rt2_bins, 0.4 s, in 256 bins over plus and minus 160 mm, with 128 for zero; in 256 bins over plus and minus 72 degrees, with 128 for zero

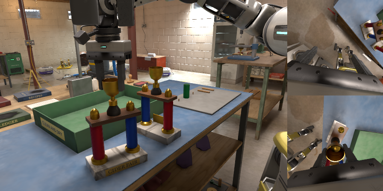R 515 -15 1100, 0 0 -100, 98 -18 0, 50. L 396 289 1262, 0 0 -100, 0 -100 0, 110. Base. Camera 316 516 1245, 19 -93 -30, -98 -19 -3

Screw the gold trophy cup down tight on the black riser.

0 128 128 128 128 128 113 123 128 128 128 128 128 128 0 128 128 128
